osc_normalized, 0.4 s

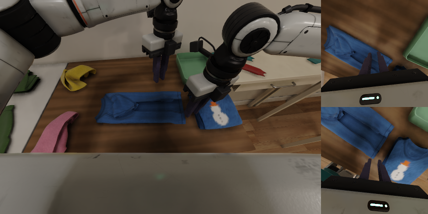R 330 -113 81, -2 11 -99, 44 -89 -11, 25. L 484 7 100, -5 10 -99, 62 -78 -11, 22. Base. Head 0 58. Camera 138 0 423, 53 0 -85, 0 -100 0

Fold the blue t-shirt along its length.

[-0.022, 0.065, -0.057, 0.045, 0.036, -0.393, 0.61, -0.052, -0.268, -0.050, 0.032, 0.024, -0.416, 0.60, 0.000, 0.000, 0.000, 0.000, 0.000]
